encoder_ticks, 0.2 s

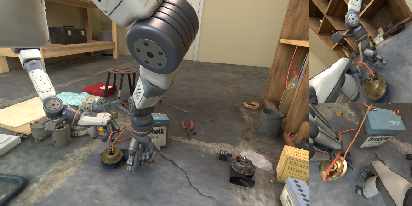R joints 47 14 -115 70 45 -42 58, 281 -30 32, -45 -19 -87, 76 43 -48, 10, tips 15 29 125, 15 64 125, 6 44 74, -10 40 66, -21 39 59. L joints -13 33 -65 81 -103 -43 131, 246 70 75, 46 -19 -87, -80 33 -50, 0, tips 21 -44 80, 18 -45 124, 6 -43 74, -10 -41 66, -22 -39 60. Torso joints 20. Camera 116 -474 441, 43 83 -37, 89 -44 4
2585,2209,737,2846,2559,1572,2705,10,15,29,125,15,64,125,6,44,74,-10,40,66,-21,39,59,1900,2420,1304,2966,881,1556,3536,0,21,-44,80,18,-45,124,6,-43,74,-10,-41,66,-22,-39,60,20

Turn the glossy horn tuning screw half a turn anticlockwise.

2584,2209,737,2846,2559,1572,2705,10,15,29,125,15,64,125,6,44,74,-10,40,66,-21,39,60,1904,2412,1300,2950,875,1551,3545,0,21,-45,81,17,-47,124,6,-43,74,-10,-40,67,-22,-39,60,20
